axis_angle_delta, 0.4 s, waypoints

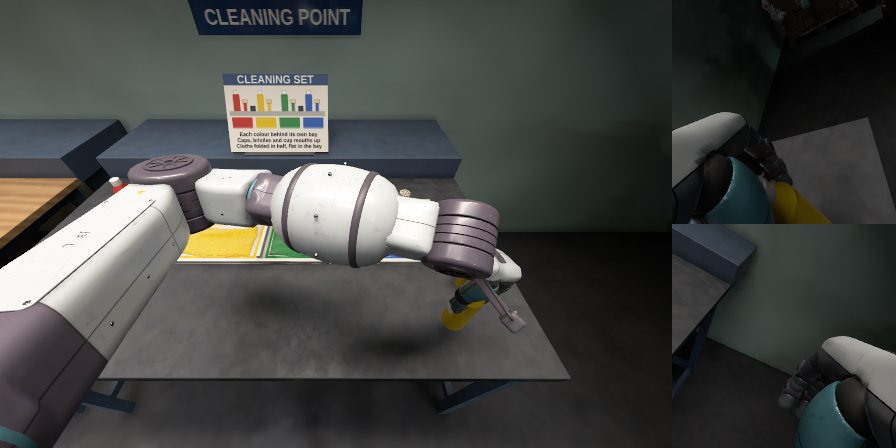R 424 -746 259, 0 0 -100, 98 -20 0, 56, tips 22 20 153, 30 96 155, 6 96 154. L 429 -271 183, 0 -1 -100, -42 91 -1, 42, tips 21 -27 153, 30 -89 155, 6 -89 154. Base. Head 0 46. Camera 201 0 635, 70 0 -72, 0 -100 0

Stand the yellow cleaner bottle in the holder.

right position: 0.0 0.0 0.0; rotation: -0.67 0.73 -0.13 0.1; gripper: 5.5; thumb: 0.0 0.0 0.0; index: 0.0 -0.1 0.0
left position: 7.3 13.7 0.7; rotation: 0.04 0.02 1.00 10.5; gripper: 2.7; thumb: 0.1 -1.6 -0.3; index: 0.0 1.1 -0.2; middle: 0.0 0.5 -0.1
base: 0.0 0.0 0.0
head: 0.1 0.0
